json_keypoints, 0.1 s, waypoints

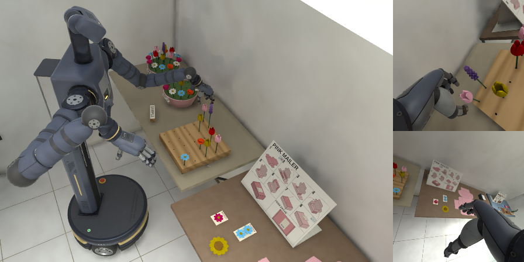R 329 -461 496, 0 0 -100, 100 0 0, 96, tips 15 -12 123, 21 106 124, 4 106 125, -13 107 122, -28 104 102. L 614 278 153, 0 0 -100, -100 0 0, 33, tips 15 -13 124, 15 -80 126, 6 -44 74, -10 -40 66, -21 -39 60. Base. Camera 486 -1147 1321, 4 71 -70, 100 0 7
{"right": {"points": [329.2, -460.5, 616.2, 271.1, -460.5, 496.2, 387.1, -460.5, 496.1], "thumb": [15.0, -12.1, 123.1], "index": [21.1, 105.7, 124.2], "middle": [4.0, 106.3, 125.3], "ring": [-12.5, 106.7, 121.6], "little": [-28.1, 104.4, 102.2]}, "left": {"points": [614.0, 278.4, 273.5, 587.2, 278.4, 153.5, 640.7, 278.4, 153.5], "thumb": [14.7, -13.3, 124.2], "index": [15.1, -80.1, 125.5], "middle": [6.2, -43.5, 74.2], "ring": [-9.6, -39.9, 65.9], "little": [-21.4, -39.1, 59.5]}, "base": [0.0, 0.0, 0.000]}

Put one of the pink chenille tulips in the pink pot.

{"right": {"points": [329.7, -459.3, 615.9, 271.6, -459.4, 495.9, 387.6, -459.4, 495.9], "thumb": [14.9, -12.0, 123.1]}, "left": {"points": [614.0, 278.4, 263.5, 589.7, 278.4, 143.5, 638.2, 278.4, 143.5], "thumb": [14.7, -18.3, 124.2], "index": [15.1, -75.1, 125.5], "middle": [6.2, -43.5, 74.3], "ring": [-9.7, -40.1, 65.7], "little": [-21.4, -39.3, 59.4]}, "base": [0.0, 0.1, -0.001]}
